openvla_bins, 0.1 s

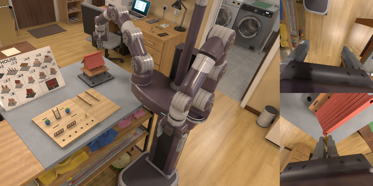R -303 -353 1618, -15 63 76, -96 8 -26, 12. L 126 204 913, -12 77 62, 73 50 -48, 94. Base. Camera 1013, 11 -77 -63

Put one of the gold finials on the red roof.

127 129 129 128 127 129 0 128 128 128 128 128 128 255 128 128 128
